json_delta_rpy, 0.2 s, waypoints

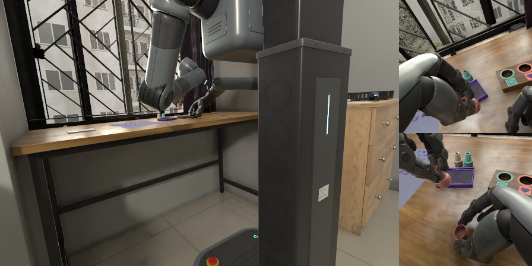R 534 -63 779, -28 59 -76, 96 24 -17, 9, tips 16 30 123, 25 65 125, 6 45 63, -14 42 56. L 575 1 858, 25 -18 -95, -93 -31 -19, 6, tips 17 -37 123, 24 -56 124, 6 -62 124, -14 -43 56. Base. Camera -379 471 854, 84 -52 -16, -53 -84 -5

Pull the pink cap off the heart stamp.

{"right": {"position": {"x": -0.7, "y": 0.6, "z": -13.1}, "rotation": {"roll": 0.6, "pitch": -0.1, "yaw": 0.0}, "grip": 0.00, "thumb": {"thumb_x": 4.8, "thumb_y": 19.3, "thumb_z": -6.2}, "index": {"index_x": -1.8, "index_y": -19.3, "index_z": -6.9}, "middle": {"middle_x": 0.0, "middle_y": 0.1, "middle_z": 0.0}, "ring": {"ring_x": 0.1, "ring_y": 0.0, "ring_z": -0.1}}, "left": {"position": {"x": 41.1, "y": 24.0, "z": -10.7}, "rotation": {"roll": 7.1, "pitch": 5.4, "yaw": 0.3}, "grip": 0.00, "thumb": {"thumb_x": 2.0, "thumb_y": -20.0, "thumb_z": -8.0}, "index": {"index_x": -1.0, "index_y": 8.0, "index_z": -3.0}, "middle": {"middle_x": 0.0, "middle_y": 11.9, "middle_z": -5.8}, "ring": {"ring_x": 0.2, "ring_y": -0.1, "ring_z": 0.0}}}
